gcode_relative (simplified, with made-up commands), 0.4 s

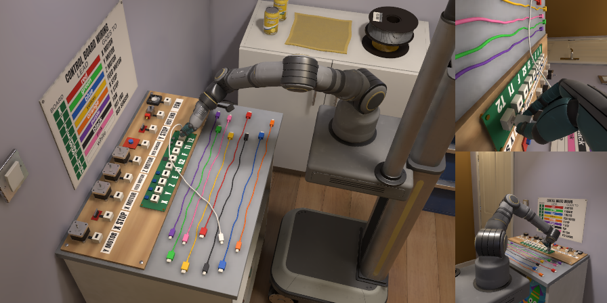R 582 125 911, 66 5 -75, 1 100 8, 1, tips 13 30 104, 14 50 106, 6 38 53. Base. Camera 173 1101 1960, 17 -65 -74, -97 -26 0

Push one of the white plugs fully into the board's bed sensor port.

G91 G1 X-0.5 Y-0.1 Z-2.6 A1.3 B0.3 C1.4 S0.0
